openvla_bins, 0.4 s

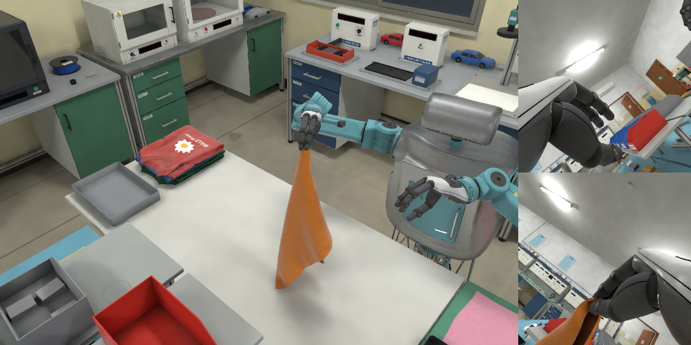R 127 -70 1169, -26 90 -34, -20 -40 -90, 0, tips 16 40 125, 20 54 125, 5 54 126. L 354 88 1030, -76 63 15, 57 54 62, 38, tips 10 -20 124, 23 -71 127, 1 -74 128. Base. Camera 1204, -4 -80 -60

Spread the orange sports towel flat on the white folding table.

128 128 128 128 128 128 0 128 128 128 128 128 128 128 128 128 144 175 174 135 176 139 163 130 127 129 126 126 128 130 128 128 128 128 128
